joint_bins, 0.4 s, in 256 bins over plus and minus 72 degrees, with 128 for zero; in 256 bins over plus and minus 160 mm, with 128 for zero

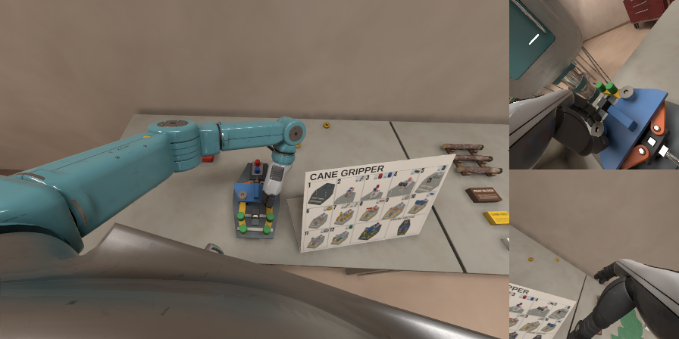R joints 93 70 -44 112 82 -103 36, 426 -363 1298, 0 0 -100, 100 0 0, 96, tips 15 -12 123, 21 106 124, 4 106 125. L joints 64 5 -84 61 92 -99 -124, 372 37 871, 0 0 -100, 100 -1 0, 28, tips 16 -25 124, 24 -68 125, 7 -68 126. Torso joints 384. Base. Head 15 57. Camera 111 18 1427, 52 14 -84, 26 -97 0

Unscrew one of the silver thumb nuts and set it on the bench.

128 128 128 128 128 128 128 255 128 128 128 128 128 128 128 128 128 128 128 128 128 128 128 128 27 128 124 127 127 131 127 128 132 127 128 128 128 128 128 128
